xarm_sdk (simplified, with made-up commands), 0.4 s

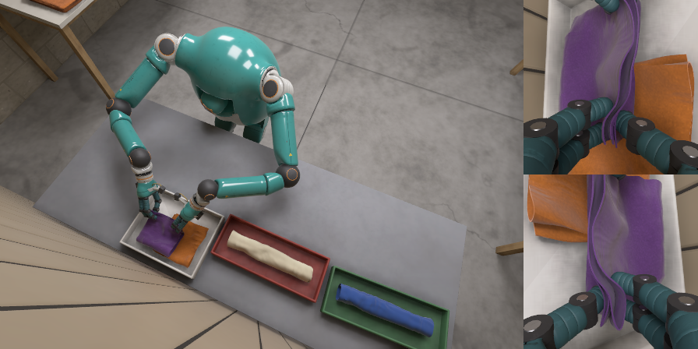R 655 -14 62, 58 36 -73, 78 0 62, 0, tips 0 -8 147, 12 8 148, -12 7 148. L 655 105 71, 57 -36 -74, -79 2 -62, 0, tips 0 11 147, 12 -6 148, -12 -7 148. Base. Camera 756 482 1116, -38 -16 -91, -43 90 2
right.set_servo_cartesian([654.9, -13.5, 62.0, 139.5, -16.5, 103.6])
right.set_gripper_position(0)
right.move_thumb(0.0, -8.4, 146.6)
right.move_index(11.5, 7.9, 147.7)
right.move_middle(-11.5, 7.5, 147.9)
left.set_servo_cartesian([654.6, 104.6, 70.8, -140.0, -15.7, -104.1])
left.set_gripper_position(2)
left.move_thumb(0.0, 10.7, 147.2)
left.move_index(11.5, -6.4, 148.1)
left.move_middle(-11.5, -7.1, 147.9)
base.move(0.0, 0.0, 0.0)

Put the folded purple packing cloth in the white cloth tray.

right.set_servo_cartesian([647.6, -13.2, 54.6, 138.5, -16.3, 103.8])
right.move_thumb(0.0, 6.2, 140.0)
right.move_index(11.5, -3.5, 143.1)
right.move_middle(-11.5, -3.6, 143.2)
left.set_servo_cartesian([647.5, 105.3, 63.4, -139.2, -15.8, -104.3])
left.set_gripper_position(0)
left.move_thumb(0.0, -4.8, 140.3)
left.move_index(11.5, 5.5, 142.6)
left.move_middle(-11.5, 4.5, 142.9)
